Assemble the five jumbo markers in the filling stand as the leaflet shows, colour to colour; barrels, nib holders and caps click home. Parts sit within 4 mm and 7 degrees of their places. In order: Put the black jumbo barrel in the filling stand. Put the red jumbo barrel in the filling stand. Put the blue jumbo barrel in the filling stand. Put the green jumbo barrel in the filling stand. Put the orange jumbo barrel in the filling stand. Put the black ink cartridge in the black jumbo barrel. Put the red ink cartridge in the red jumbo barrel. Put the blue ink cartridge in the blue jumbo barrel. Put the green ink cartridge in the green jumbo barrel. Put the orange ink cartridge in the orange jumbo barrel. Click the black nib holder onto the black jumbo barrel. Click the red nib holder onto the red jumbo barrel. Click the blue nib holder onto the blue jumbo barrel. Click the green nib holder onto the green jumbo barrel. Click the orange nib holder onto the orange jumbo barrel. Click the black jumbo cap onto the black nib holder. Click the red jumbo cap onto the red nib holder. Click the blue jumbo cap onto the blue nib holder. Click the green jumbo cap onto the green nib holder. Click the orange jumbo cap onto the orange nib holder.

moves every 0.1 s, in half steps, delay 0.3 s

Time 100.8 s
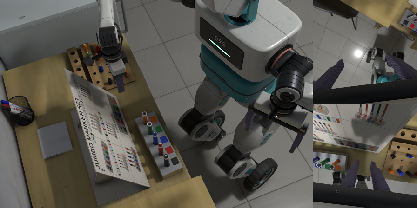C557 R444816477500600499462501593034e443754555 L566779394499600500416499554128e631747378

R441506583
R440504582501502502500
R440506582
R442506581503502501500
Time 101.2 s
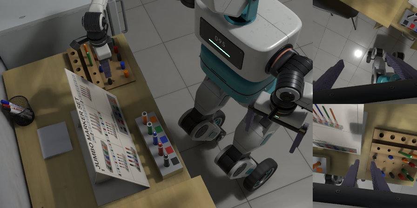C557 R432817494500600499463501593034e447756568 L566779394499600500416499554128e631747378

R446508573
R454508563
R467508546
R481508526
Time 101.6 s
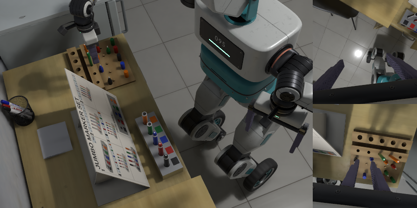C557 R419818512500600499464501593034e453759579 L566779394499600500416500554128e631747378

R492506510
hold
hold
R500500500
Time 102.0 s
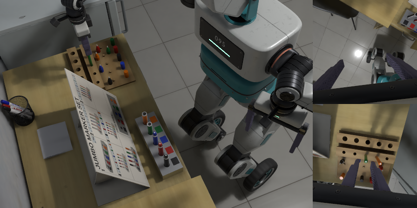C557 R411820523500600500464500593034e455760583 L566779394500600500416500554128e631747378

hold
R500504500
R500510500
R500520500
R500528500
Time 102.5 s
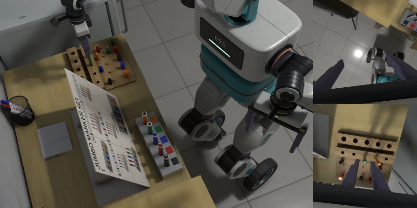C557 R411821523500600500464500593034e456761583 L566779394500600500416500554128e631747378

R500528500
R500522500
R502514499
hold
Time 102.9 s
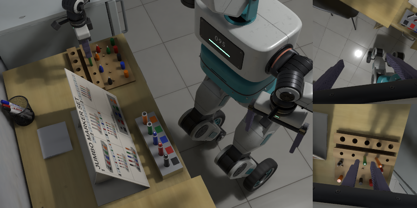C557 R411826523500600500465500594034e456762583 L566779394500600500416500554128e631747378

R500500500
R500500500500502500475
hold
R500500500
hold
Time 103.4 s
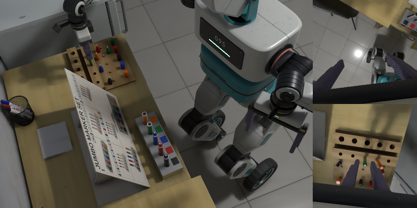C557 R411828523500600500465500594034e456762584 L566779394500600500416500554128e631747378

hold
hold
R500486500
R500470500
R499448498
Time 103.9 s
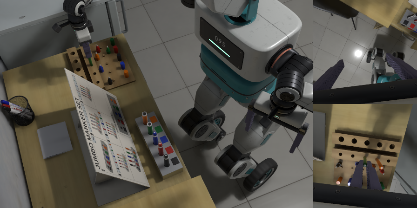C557 R411828523500600500465500594011e456762584 L566779394500600500416500554128e631747378

R501426497e498476492
R505408492e495470489
R512404481e490472480
R524422459e483474468
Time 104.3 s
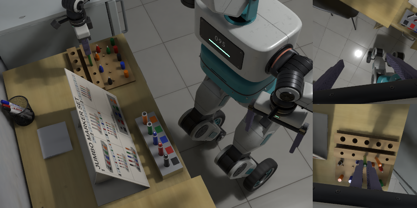C557 R411821523500600500465500594011e455761583 L566779394500600500416500554128e631747378

R538444439502498499500e479480461
R550470425e478482457
R557492418e480482456
R561498416499498498500e481484453
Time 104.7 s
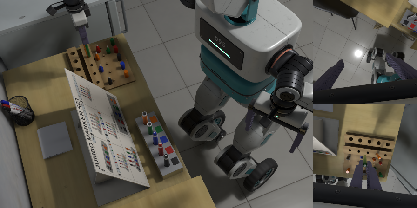C557 R414802518500600500465500594011e453755579 L566779394500600500416500554128e631747378

R564498416e481486450
R563498419498498501500e484482447
R563498419498498501500e485480437
R565498418499498498500e487480433
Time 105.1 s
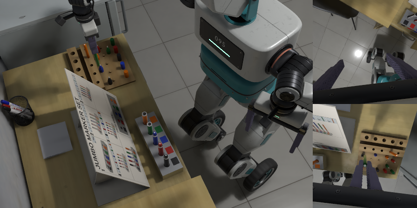C557 R426798500500600501464499593011e448751569 L566779394500600500416500554128e631747378

R565498418499498498500
R563496419
R565498418
R565498418497498499500
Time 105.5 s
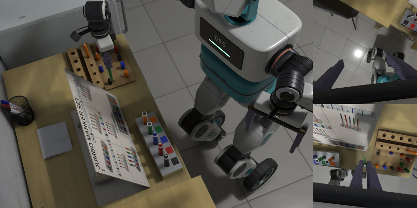C557 R442797479500600501462499593011e444745550 L566779394500600500416500554128e631747378

R565498418e508480418
R563498419500496500500e515478413
R562498422e519486413
R560500426e523490423
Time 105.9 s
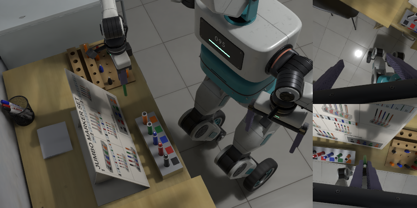C557 R457797461500600500461500592011e444741531 L566779394500600500416500554128e631747378

R552502435
R535504455
R521506473
R509504488
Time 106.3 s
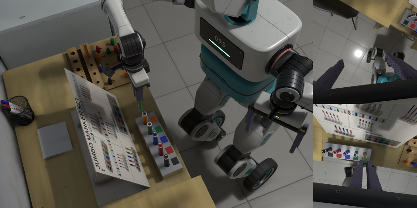C557 R470796444499600501460499592011e450738513 L566779394500600500416500554128e631747378

R501502497497498499500
hold
hold
R500512500
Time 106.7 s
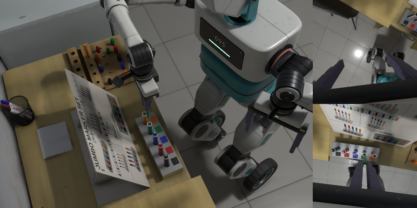C557 R474797438499600500460499592011e451739509 L566779394500600500416500554128e631747378

R501524502497500499500
R501526502
R501524502
R500522500
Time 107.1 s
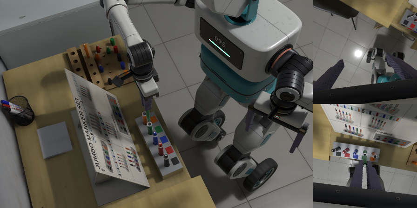C557 R474799438500600499459501591011e450740510 L566779394500600500416500554128e631747378

R500520500
R500518500
R500516500
R500510500
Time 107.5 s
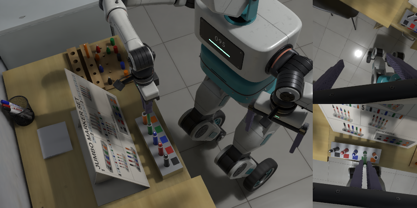C557 R474804439500600498459501591011e449742511 L566779394500600500416500554128e631747378

hold
hold
R500512500
R500526500
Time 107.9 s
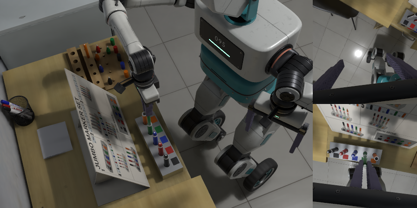C557 R474807439500600498459502591011e449744510 L566779394500600500416500554128e631747378

R500548500
R499562498
R499564498e497522495
R500556500e499518494
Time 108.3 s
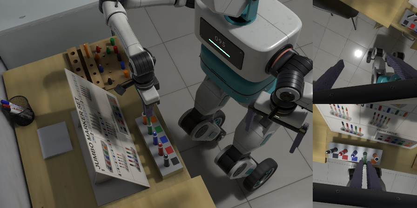C557 R474812439500600498460502591011e448747510 L566779394500600500416500554128e631747378

R500540500
R500526500
R500512500
hold
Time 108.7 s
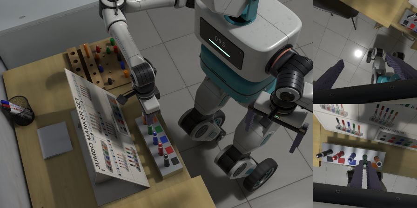C557 R474824439500600499459501591011e447751510 L566779394500600500416500554128e631747378

hold
R500500500500500500523
hold
hold
hold
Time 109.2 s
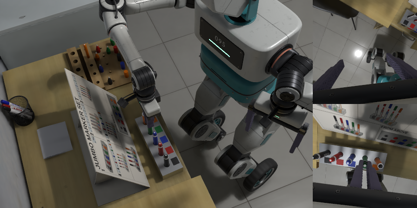C557 R474827439500600498459501591011e447752509 L566779394500600500416500554128e631747378

hold
hold
R500494500
R500482500
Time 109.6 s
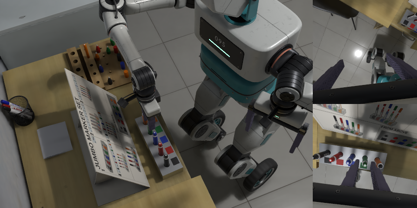C557 R474827439500600498459501591034e447752509 L566779394500600500416500554128e631747378

R496464505
R489444516
R474444537
R458460561502502499500
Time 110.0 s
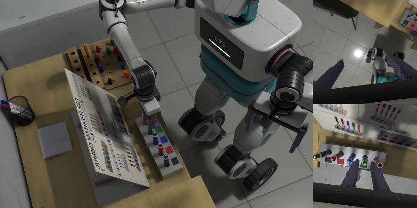C557 R474823439500600498459502591034e447750510 L566779394500600500416500554128e631747378

R446480576
R443494582
R441504583501502502500
R441508583e495510590
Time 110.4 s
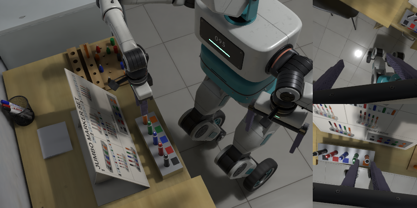C557 R465814451500600498460501592034e444747524 L566779394500600500416500554128e631747378

R443506582502502499500e502506591
R443504582502502499500
R441506583
R440506582503502501500
